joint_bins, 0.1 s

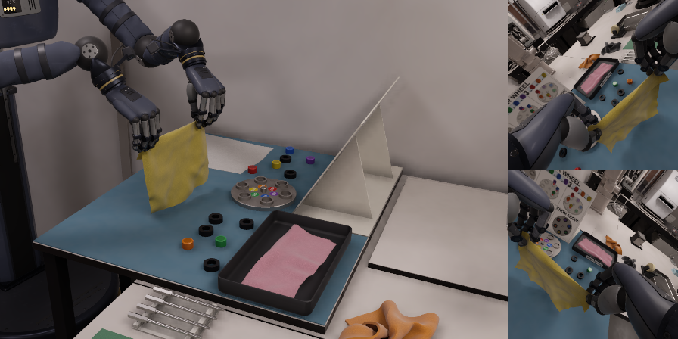R joints 58 27 -63 86 38 -68 47, 642 -89 195, -1 9 -100, 99 13 0, 0, tips 16 42 124, 21 56 125, 3 51 125, -13 48 121, -27 51 109. L joints 44 13 -32 81 27 -76 17, 654 85 195, -2 -8 -100, -96 27 0, 0, tips 15 -35 123, 20 -49 125, 4 -48 124, -13 -47 122, -28 -49 109. Torso joints 769. Base. Camera 1492 -939 670, -50 76 -41, 83 56 2

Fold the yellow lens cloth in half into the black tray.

131 128 129 125 134 128 121 0 128 128 128 128 128 128 128 128 128 128 128 128 128 128 128 130 127 129 130 126 124 132 0 128 128 128 128 128 128 128 128 128 128 128 128 128 128 128 128 128 128 128
